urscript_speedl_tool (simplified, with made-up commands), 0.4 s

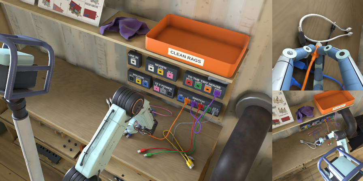R -81 1274 1017, -58 62 53, 41 -34 85, 8, tips 0 -14 147, 7 4 144, -11 9 147. Base. Camera 1298, 0 70 72, 100 0 0

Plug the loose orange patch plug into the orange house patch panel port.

speedl(in_tool([0.016, 0.068, -0.130, -0.17, -0.09, 0.08]), a=5)
rq_move(255)
set_thumb([0.000, 0.007, -0.003])
set_index([-0.007, -0.003, -0.004])
set_middle([0.007, -0.005, -0.004])
set_base([0.000, 0.000, 0.000])
